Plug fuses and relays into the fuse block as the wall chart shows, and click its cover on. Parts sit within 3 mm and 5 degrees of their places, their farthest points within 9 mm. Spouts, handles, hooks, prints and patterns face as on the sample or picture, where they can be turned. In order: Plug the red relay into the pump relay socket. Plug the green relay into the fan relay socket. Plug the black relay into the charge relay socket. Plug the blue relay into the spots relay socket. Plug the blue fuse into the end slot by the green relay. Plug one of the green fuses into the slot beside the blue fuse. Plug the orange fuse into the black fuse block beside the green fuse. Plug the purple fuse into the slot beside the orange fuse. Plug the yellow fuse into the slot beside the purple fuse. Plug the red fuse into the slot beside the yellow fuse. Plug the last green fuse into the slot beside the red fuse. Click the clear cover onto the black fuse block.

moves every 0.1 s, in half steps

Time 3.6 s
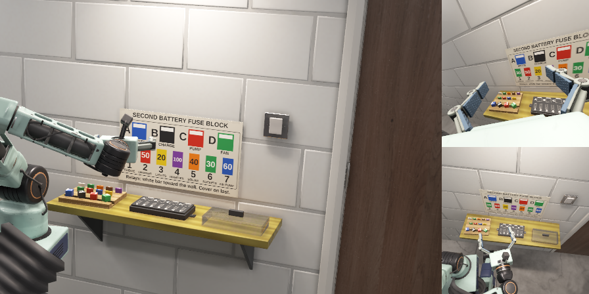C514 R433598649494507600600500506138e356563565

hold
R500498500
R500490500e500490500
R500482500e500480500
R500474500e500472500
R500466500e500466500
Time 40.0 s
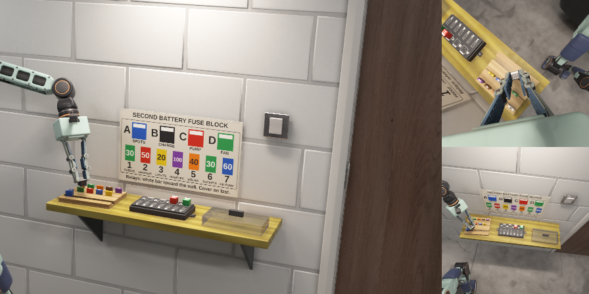C514 R396635684529589464421500438020e290554703

R529464495500472500500e504476498
R537482494500466500500e512476499
R539496494500464500500e518472500
R539500494500464500500e520472500
R539500496500462498500
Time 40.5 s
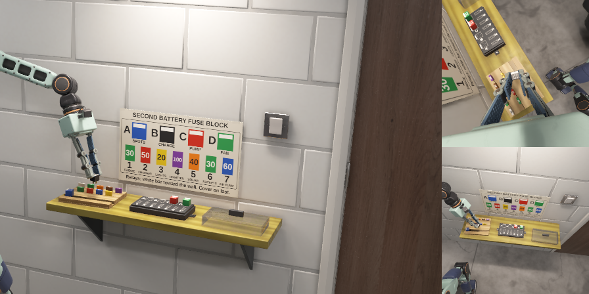C514 R406631683538589475446500416020e294546703

R539500496500462498500
R539500496500462500500
R539498494500462500500
R539498494500462500500
R537498494500462500500e549464495
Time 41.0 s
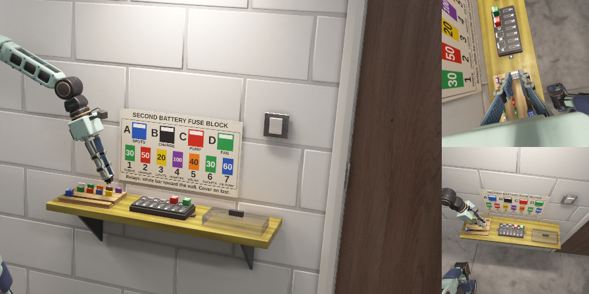C514 R417631681544589490478500402020e305535702

R537500496500462500500
R539500496500462498500
R539500496500462500500
R537498496500462500500
R537500496500462500500e555504498
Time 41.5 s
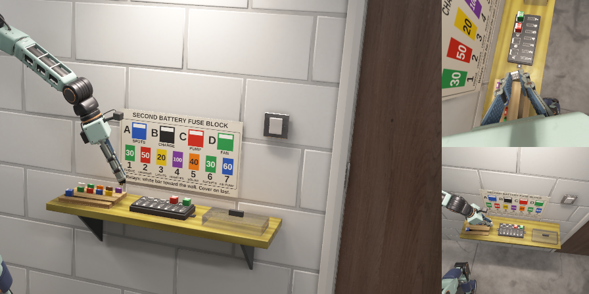C514 R427631680545589506513500401020e320529701

R537500496500462500500e555510498
R539500494500462500500e559510496
R539498494500462498500
R537500494500462500500
R535500496500462500500
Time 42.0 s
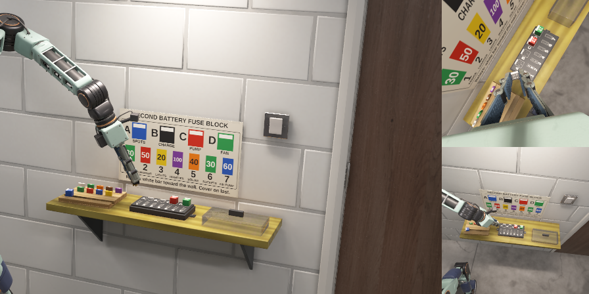C514 R438631678540589521547499412020e336531699

R537500494500462500500
R537500494502464500500
R537500494502464500500
R537500494500462500500e561516478
R535500494500464500500e559520476
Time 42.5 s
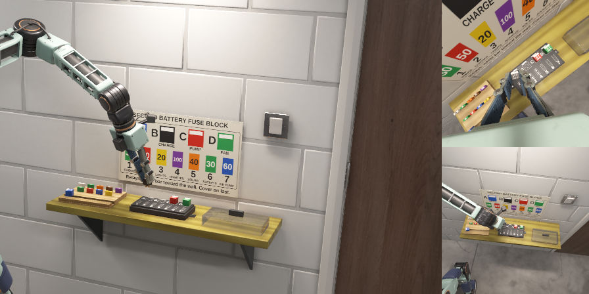C514 R448632676530589533575500434020e354534693

R537500494500464498500
R535500494500464498500
R535500496502466500500
R533500495502468500500
R525506495500474500500
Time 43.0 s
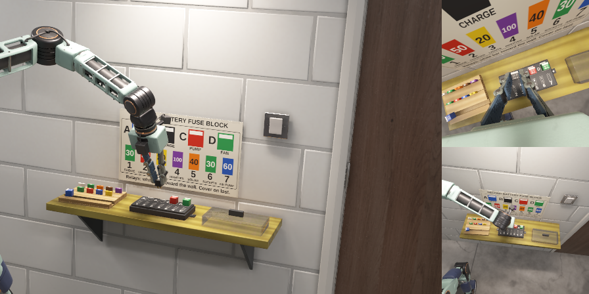C514 R457632675517589541592500462020e370538684

R517516496500482500500
R510526499500490498500
R506532499
R500532500
R500526500
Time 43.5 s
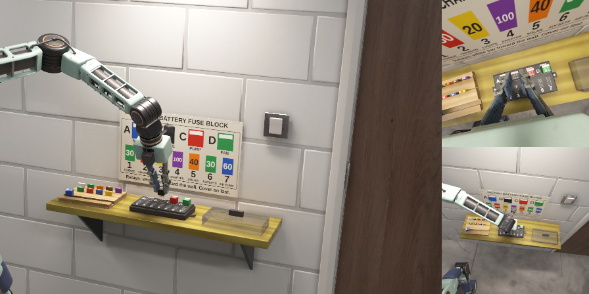C514 R459639674515589543595499468020e375543681

R500514500500500500500
hold
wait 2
R498504498
R498508498
R500508500
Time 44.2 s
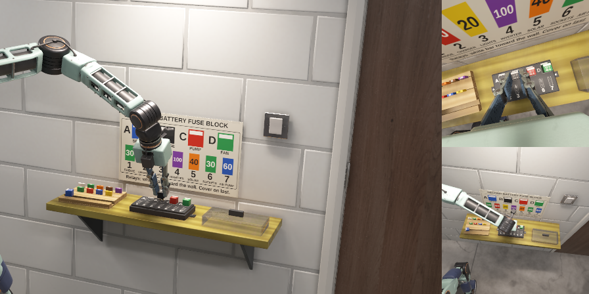C514 R459641674515589543595499468020e376545681

R500506500
R500506500
R500508500
R500512500
R500518500
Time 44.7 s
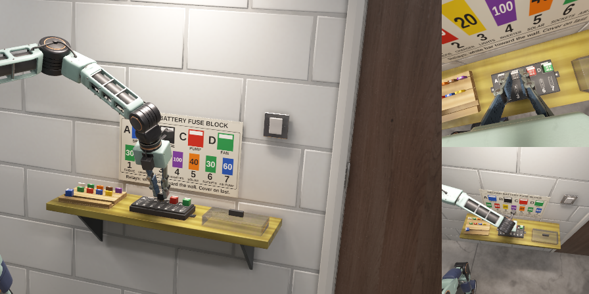C514 R459642674515589543595499468019e376545681

R500526500e504522502
R500534500
R500540500
R500544500
R500548502
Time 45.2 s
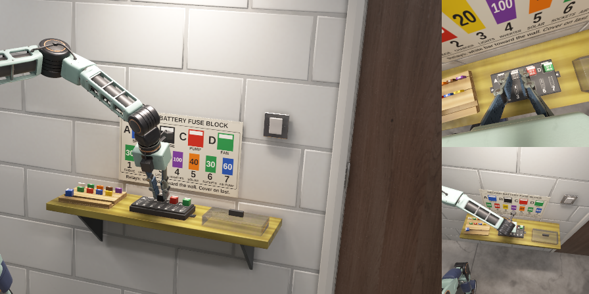C514 R459643674516588545595499468019e377547681

hold
R500530502
R500516502
R500504502
R500496500
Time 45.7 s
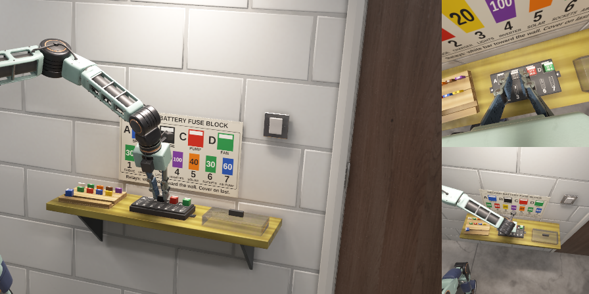C514 R459644674515589543595499468019e376547681

hold
hold
R500500500
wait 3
R500500500500500500510
R500500500500500500509
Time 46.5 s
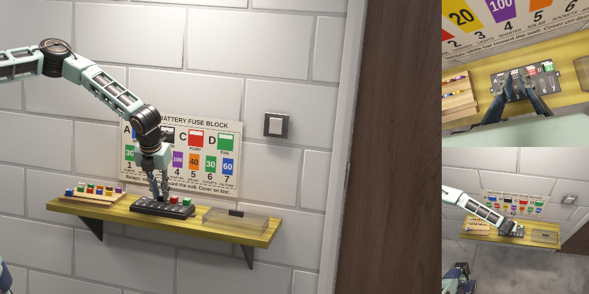C514 R459644674515589542595499468021e376547681

hold
hold
R498494500
R498478500
R492464501500498500503
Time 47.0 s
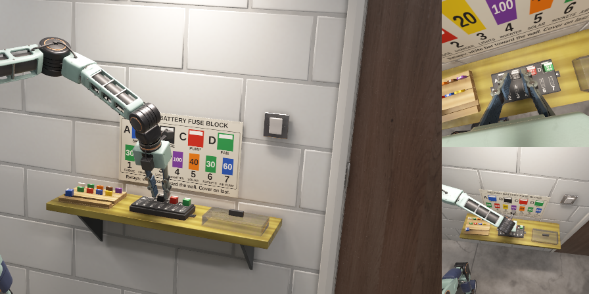C514 R459642674515589543595499468029e376545682

R476464501502496500500
R453472505506494501500
R425484508508492499500
R402496510510492499500e453472527
R392500511510490499500e451476527
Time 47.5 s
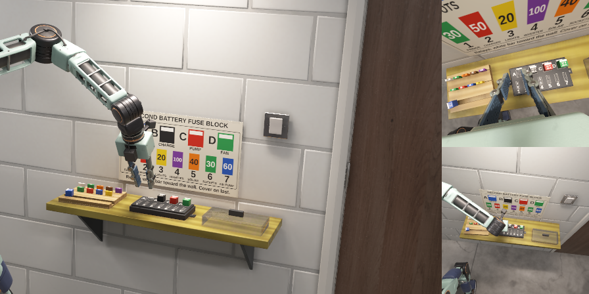C514 R443636676514586548596500473032e367537686

R392500509510488499500e455474521
R390500508512488499500e460474516
R388500510512488499500e462478514
R390500510510488501500e462480514
R390500510510490501500e465480510
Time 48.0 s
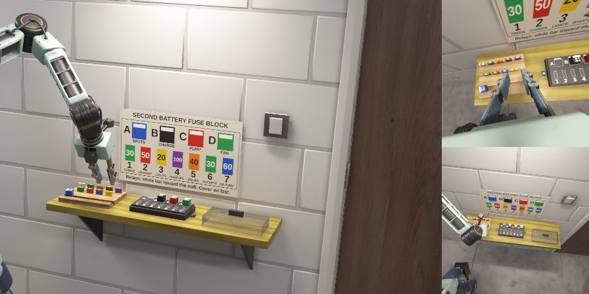C514 R413635679510581558599500483032e355530691

R390500510512490499500e467486511
R398502509510488499500e473496511
R415512507508490501500
R437522505506492501500
R468532503504496500500
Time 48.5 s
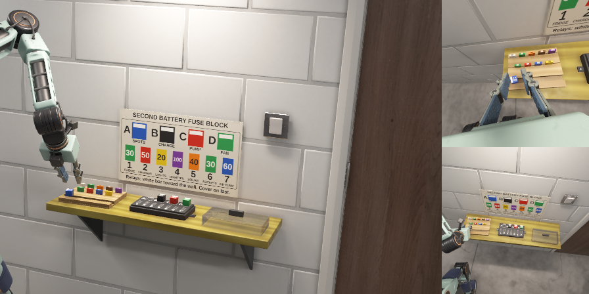C514 R389637681507576565600500490032e348529694

R488532501
hold
hold
R498500500
hold
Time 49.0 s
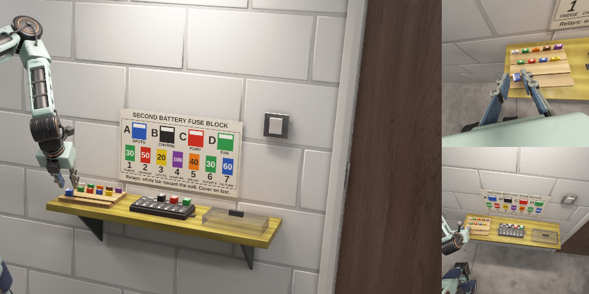C514 R386642682506575566600500492032e350533695

R500504500
R502514500
R502524502
R500526500
R500520500
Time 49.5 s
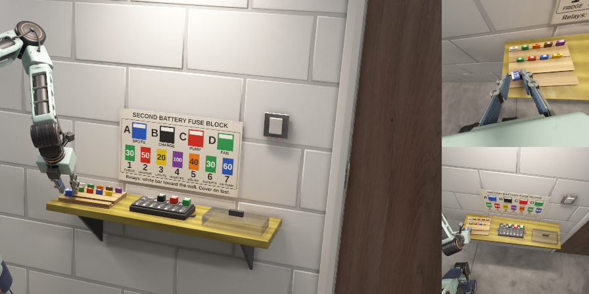C514 R386647682506575566600500492032e352536695

R500510500
hold
hold
R500500500500500500468
hold
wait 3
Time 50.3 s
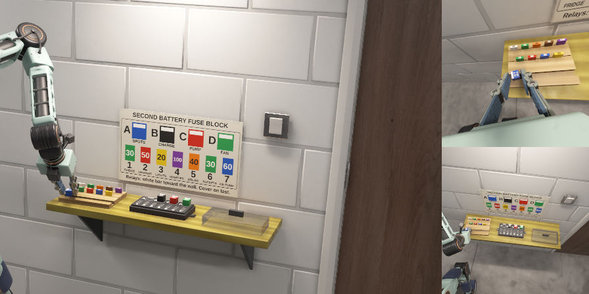C514 R386647682506575566600500492025e353538695

hold
hold
hold
hold
hold
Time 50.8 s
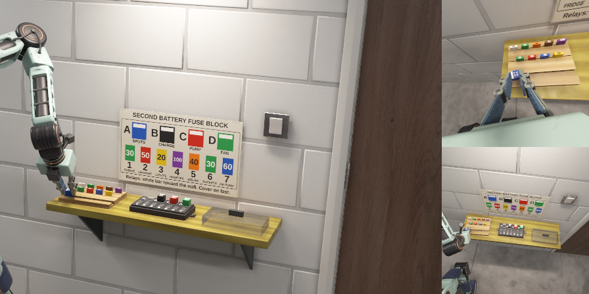C514 R386647682506575566600500492019e353538695

R500486500
R500470500
R504450500500502500500
R510440501500508500500e471448491
R524458501500520500500e475460491
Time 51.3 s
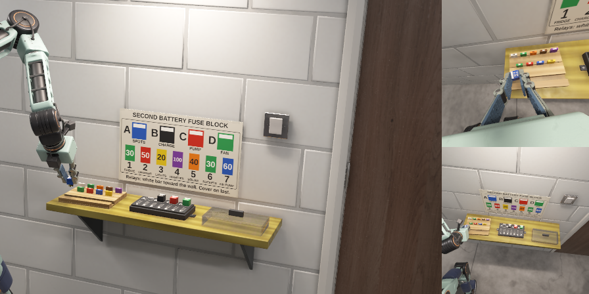C514 R388636682509575566599500487019e348529694

R538482502502532500500e485474494
R546496501502538500500e486482499
R546500501500538500500
R544500501500538500500
R544500501500540500500
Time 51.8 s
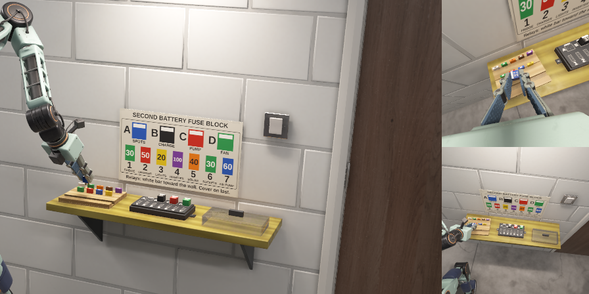C514 R400636682531574559589501454019e344523693

R544500501498540500500
R546498501498538498500
R544500501500538498500
R544500501500538500500
R542500498498538500500
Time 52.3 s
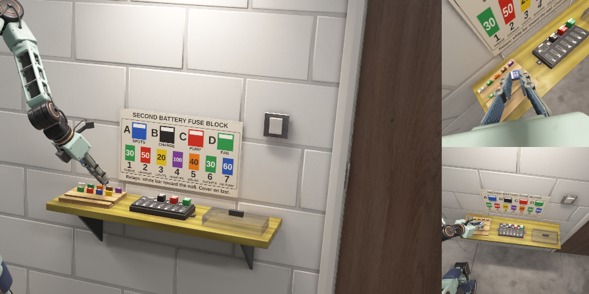C514 R412636682550575544566500425019e336519693

R544500499498538500500
R544500501500538498500
R544498501500538498500
R542498500500540500500
R544500499500540500500
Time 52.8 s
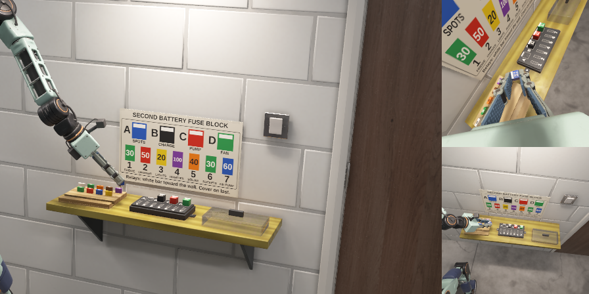C514 R425635681562575523534500406019e331517693

R542500498498538500500
R542500498498538500500
R542500500500538500500
R544502499500538498500
R542500498500538498500
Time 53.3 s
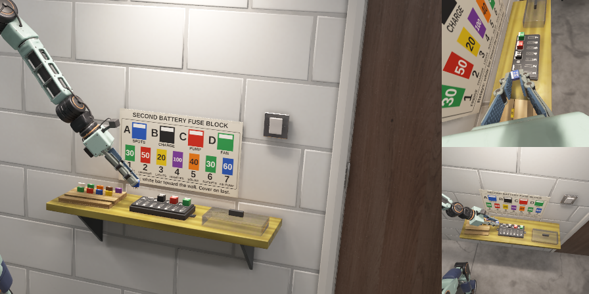C514 R436636681567574501502500400019e331518694

R542500500500536500500
R538500498500534500500
R536502498500530500500
R526510499500522500500
R516520500500516500500
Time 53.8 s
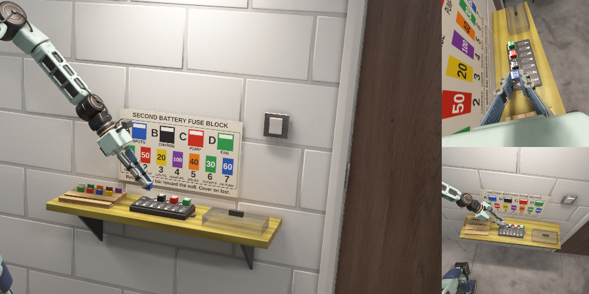C514 R446637681564575480471499404019e337523695

R508526499
R504526500500502498500
R502516498
R500504500500500500500
hold
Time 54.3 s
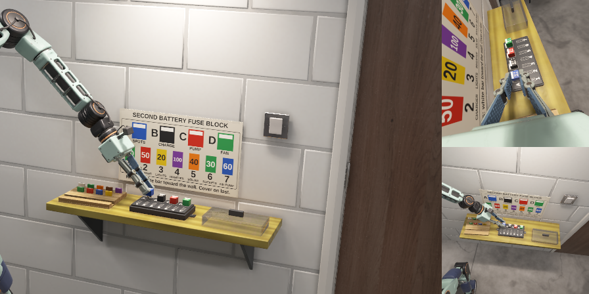C514 R447641680564574479469500405019e339528697

hold
R500504502
R500506500
R500508500
R500506500
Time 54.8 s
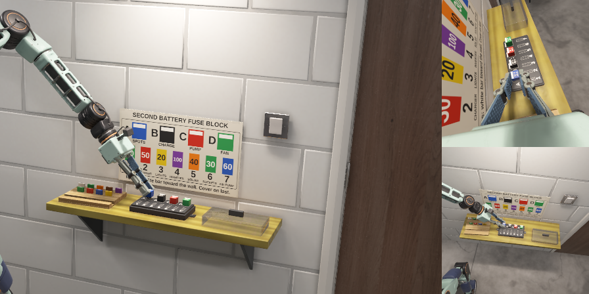C514 R447643681564574479469499405019e339529697

R500506500
R500508500
R500512500
R500516500
R500524500
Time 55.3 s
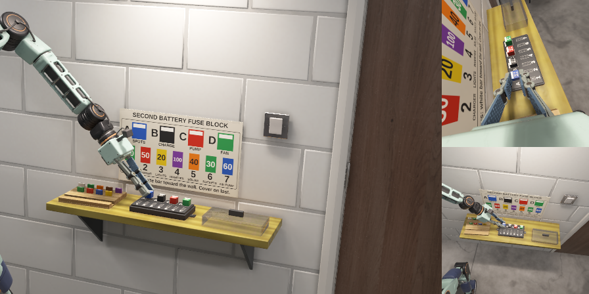C514 R446643681564574479469500405019e339531698

R500530500
R500536500
R502538500
R502540500501500506500
R502540500
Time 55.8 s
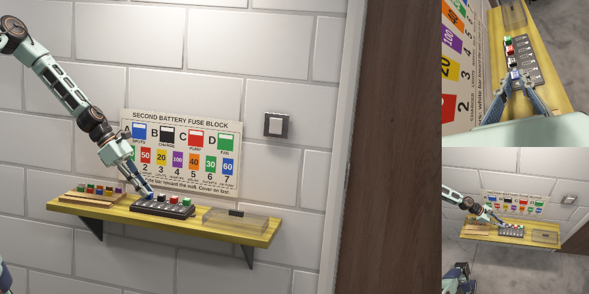C514 R446645681565573478468500405019e338533699

R502526500
R502512500
R502502500
R502496500
R502494500
